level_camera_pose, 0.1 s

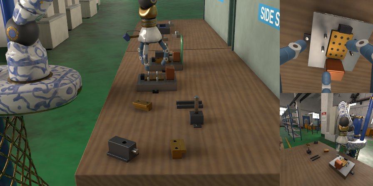R 31 343 1261, 3 100 4, 37 -5 93, 76, tips 0 -46 147, 40 23 146, -40 23 146. Base. Camera 449, -2 35 94, 100 5 0
R508586565503600504537495593076t500500500i500500500m500500500 B500500500

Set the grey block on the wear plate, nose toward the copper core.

R505584552505600502567495574076
